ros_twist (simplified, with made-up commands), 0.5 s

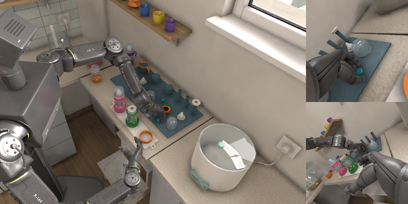R 416 52 90, -64 76 -14, 76 65 0, 76, tips 13 -5 104, 18 84 106, 3 84 106, -10 84 102, -23 82 89. L 556 267 25, 0 0 -100, -94 -35 0, 27, tips 13 -19 105, 20 -58 105, 5 -58 105, -9 -34 55, -18 -33 50. Base. Camera 516 -572 1028, 0 70 -72, 100 5 5

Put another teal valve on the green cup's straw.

right_twist: {linear: {x: 0.000, y: 0.000, z: 0.000}, angular: {x: 0.00, y: 0.00, z: 0.00}}
right_gripper: {position: 0.076}
right_thumb: {thumb_x: 0.000, thumb_y: 0.000, thumb_z: 0.000}
right_index: {index_x: 0.000, index_y: 0.000, index_z: 0.000}
right_middle: {middle_x: 0.000, middle_y: 0.000, middle_z: 0.000}
right_ring: {ring_x: 0.000, ring_y: 0.000, ring_z: 0.000}
right_little: {little_x: 0.000, little_y: 0.000, little_z: 0.000}
left_twist: {linear: {x: -0.001, y: -0.002, z: 0.005}, angular: {x: 0.00, y: 0.00, z: -0.02}}
left_gripper: {position: 0.000}
left_thumb: {thumb_x: 0.000, thumb_y: -0.009, thumb_z: -0.003}
left_index: {index_x: -0.001, index_y: 0.009, index_z: -0.001}
left_middle: {middle_x: 0.000, middle_y: 0.007, middle_z: -0.002}
left_ring: {ring_x: 0.000, ring_y: 0.001, ring_z: -0.004}
left_little: {little_x: 0.002, little_y: 0.000, little_z: -0.004}
cmd_vel: {linear: {x: 0.000, y: 0.000}, angular: {z: 0.000}}
